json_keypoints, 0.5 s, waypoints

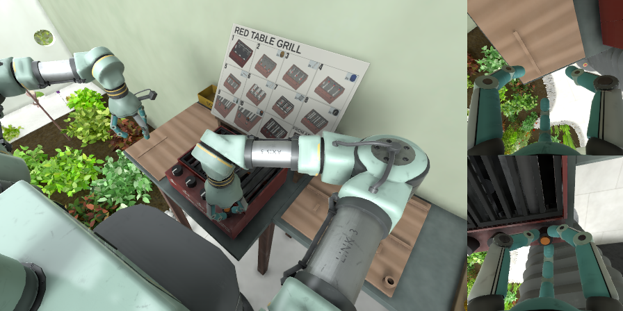R 332 4 103, 0 0 -100, -75 -66 0, 21, tips 0 -19 146, 19 2 146, -11 14 145. L 411 420 140, 0 0 -100, -11 -99 0, 74, tips 0 45 147, 39 -22 146, -39 -23 146. Base. Camera 117 -200 676, 51 39 -77, 54 -84 -7
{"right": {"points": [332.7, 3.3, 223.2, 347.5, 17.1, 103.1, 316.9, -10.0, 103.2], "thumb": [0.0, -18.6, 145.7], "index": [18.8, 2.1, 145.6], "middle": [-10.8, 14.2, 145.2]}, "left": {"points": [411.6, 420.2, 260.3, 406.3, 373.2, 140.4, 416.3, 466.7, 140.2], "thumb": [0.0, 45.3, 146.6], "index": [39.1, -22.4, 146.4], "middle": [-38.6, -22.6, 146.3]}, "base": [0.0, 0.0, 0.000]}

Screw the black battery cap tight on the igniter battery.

{"right": {"points": [332.9, 3.0, 222.9, 342.7, 9.1, 102.8, 321.7, -3.8, 103.0], "thumb": [0.0, -5.7, 138.8], "index": [-5.5, 9.6, 136.1], "middle": [-3.7, -11.2, 134.7]}, "left": {"points": [412.2, 419.5, 260.4, 406.8, 372.5, 140.5, 416.8, 466.0, 140.3], "thumb": [0.0, 45.4, 146.5], "index": [39.8, -22.3, 147.0], "middle": [-38.5, -22.4, 146.2]}, "base": [-0.1, -0.2, -0.001]}
